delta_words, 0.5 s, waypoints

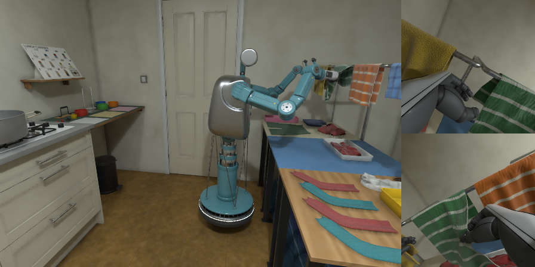R 817 69 1416, 45 34 82, 88 0 -48, 0, tips 15 42 126, 20 53 126, 3 49 126. L 924 67 1660, 25 34 -91, -96 0 -27, 26, tips 15 -26 124, 21 -67 126, 4 -68 125. Base. Camera 1322, 0 29 96, 100 0 0

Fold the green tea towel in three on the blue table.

Rt503524491i500483493m501492496 L right 0 open 1t500500500i500501500m500500500 B500500500
